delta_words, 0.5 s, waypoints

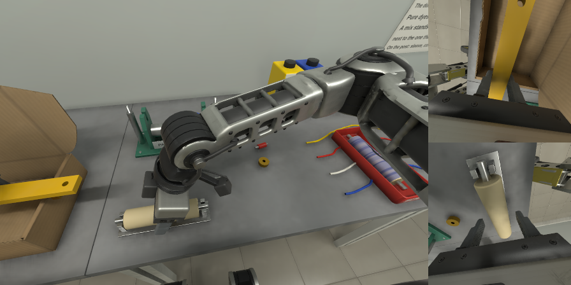R -110 354 145, -36 93 -7, 17 0 -99, 68. L -377 271 134, 0 100 0, -17 0 99, 32. Base. Head -8 46. Camera 403, 0 72 69, 100 0 0

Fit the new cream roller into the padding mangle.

R down 18 tipaway 0 L up 1 tipaway 0 close 16
